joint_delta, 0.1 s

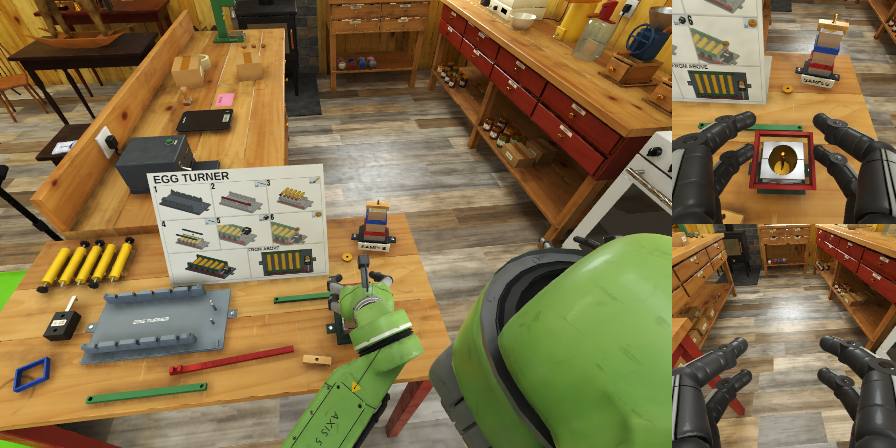R joints 95 18 7 84 88 -95 55, 243 -756 129, 81 -41 -42, -45 -89 0, 69, tips 18 -43 146, 18 43 146, -18 43 146, -18 -42 146. L joints -71 -18 72 59 -7 -93 161, 384 -258 164, 69 -30 -66, -40 -92 0, 55, tips 18 35 147, 18 -35 147, -18 -37 147, -18 37 147. Torso joints 735. Base. Camera 100 -44 732, 59 -34 -73, -50 -86 0

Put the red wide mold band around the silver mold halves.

R500500500499500500500501t500500500i500500500m500500500r500500500 L518523496467549485496501t500500499i500500499m500522495r500477495 B500500500
